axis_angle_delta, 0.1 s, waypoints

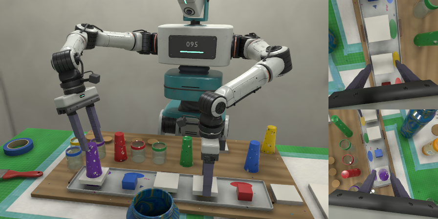R 610 -243 172, 6 25 -97, 97 -26 0, 52. L 575 121 63, 0 0 -100, -99 -11 0, 90. Base. Camera 1232 147 562, -90 -22 -37, -24 97 0

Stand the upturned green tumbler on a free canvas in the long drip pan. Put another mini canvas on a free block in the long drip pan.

right position: -1.8 2.7 4.7; rotation: -0.27 -0.66 0.70 0.6; gripper: 5.5
left position: -0.5 2.8 2.1; rotation: -0.17 0.44 -0.88 0.6
base: 0.0 0.0 0.0
